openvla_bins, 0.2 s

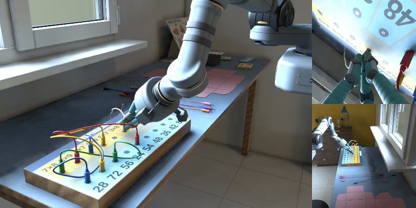R -86 55 877, -53 39 75, 42 89 -18, 8. Camera 430, 0 -94 -35

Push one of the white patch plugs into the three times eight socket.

128 127 127 128 128 128 1
